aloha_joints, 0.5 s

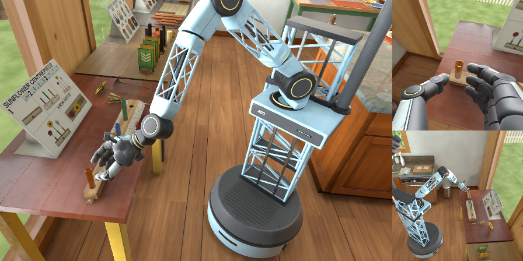R joints 37 45 28 106 61 -35 35, 836 -318 135, 56 -48 -68, -65 -76 0, 38, tips 0 -32 176, 30 29 178, 0 29 178, -30 29 178. Torso joints 503. Base. Camera 1142 337 881, -61 -48 -63, -66 75 7
[0.652, 0.791, 0.483, 1.844, 1.067, -0.616, 0.605, 0.25, 0.000, -0.032, 0.176, 0.030, 0.029, 0.178, 0.000, 0.029, 0.178, -0.030, 0.029, 0.178, 0.503, 0.000, 0.000, 0.000]

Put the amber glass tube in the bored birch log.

[0.654, 0.895, 0.470, 1.735, 1.036, -0.604, 0.582, 0.11, 0.000, -0.014, 0.171, 0.030, 0.020, 0.176, 0.000, 0.020, 0.176, -0.030, 0.019, 0.176, 0.504, 0.000, 0.000, 0.000]
